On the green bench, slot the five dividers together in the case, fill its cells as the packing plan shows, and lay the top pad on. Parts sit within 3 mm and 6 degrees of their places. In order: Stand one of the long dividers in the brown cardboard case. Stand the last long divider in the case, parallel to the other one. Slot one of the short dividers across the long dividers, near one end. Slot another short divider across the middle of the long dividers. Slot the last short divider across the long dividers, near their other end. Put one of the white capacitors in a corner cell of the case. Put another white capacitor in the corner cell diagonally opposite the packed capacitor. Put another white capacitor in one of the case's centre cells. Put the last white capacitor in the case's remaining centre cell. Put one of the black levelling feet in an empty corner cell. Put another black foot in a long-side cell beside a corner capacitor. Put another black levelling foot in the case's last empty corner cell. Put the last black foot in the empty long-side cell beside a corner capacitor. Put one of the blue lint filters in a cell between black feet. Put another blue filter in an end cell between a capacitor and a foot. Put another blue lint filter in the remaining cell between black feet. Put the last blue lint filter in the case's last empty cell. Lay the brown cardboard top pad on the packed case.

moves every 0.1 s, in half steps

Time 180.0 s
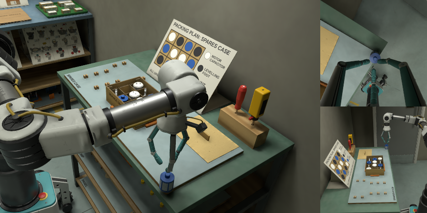C536 R520666410499600501419500441028t500480700i517510700m482511700e443605366

hold
hold
hold
R500508500
R503518497
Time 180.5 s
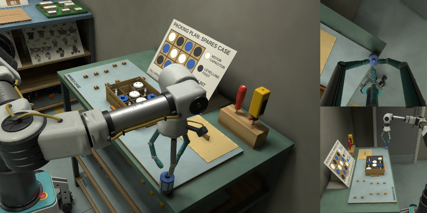C536 R520668409500600500419500441028t500480700i517510700m482511700e442605366

R503528497
R500528500t500503500i497498500m503498500
R499522501t500509500i493496500m508495500
R496514501t500503499i497498499m503498499
Rt500507498i491495497m509495497
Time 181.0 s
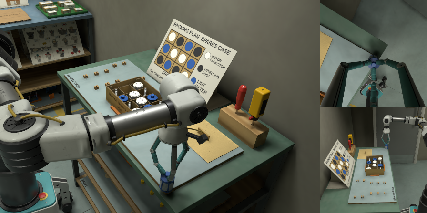C536 R521674408500600500419500441015t500486700i512507699m487507700e442606366

R496502501t500504500i497498500m504498500
Rt500503501i502501501m499501501
Rt500501499i497498499m504497498
Rt500506496i489493495m512492494
Rt500509495i486492494m515491493
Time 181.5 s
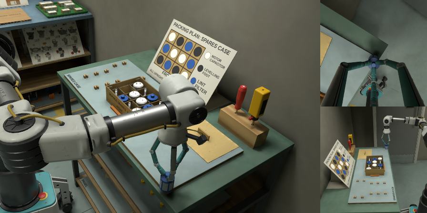C536 R521674408500600500419500441012t500488698i511506699m489506699e442606366

Rt500507498i491496497m511494496
R499492501t500507498i491496497
R499464501i490496497m511493496
R497432506
R493402518i489495496
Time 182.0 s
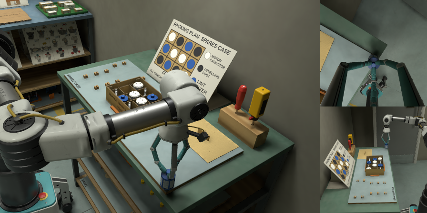C536 R521670408500600500419500441011t500488698i510506699m489506698e443606366

R484392538500498500500t500508497m512492495
R475416572500496500500
R464450601500494500500i489495496m513492495
R457478622499494501500i488494495
R454488628500494500500t500508497m514491494e533470532
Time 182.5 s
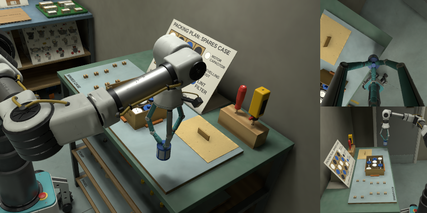C536 R516654425501600500421500439011t500488698i510506698m489506698e448601370

R452492629501494501500t500509497
R454492628501494501500t500510497i487494495m515490494
R454494628501494501500i486493495
R455496629501494501500
R452494629503494500500
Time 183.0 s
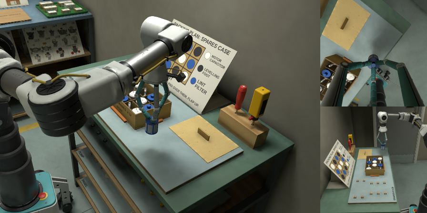C536 R506653454500600499424500436011t500488698i510506698m489506699e458593381

R452494629501494499500e547468563
R454494628500494500500e547460572
R455494629500494500500
R454494628501494501500
R454494628503492500500
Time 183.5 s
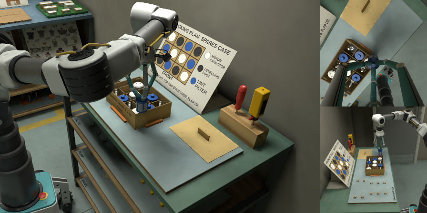C536 R496652482500600499427499432011t500488698i510506698m489506699e469584399

R454494628503492500500e539474595
R454494628e534470598
R454494628501494501500
R455494626503494500500i487494495m516490493
R455494624503494500500
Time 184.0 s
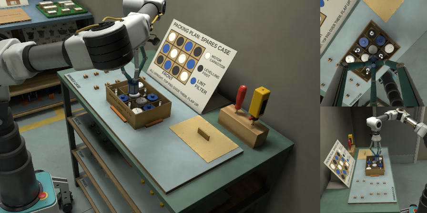C536 R487652511500600500430500428011t500488698i510506698m489506699e477577423

R458496615501494499500
R467506587
R478516558
R488516525
R494508508
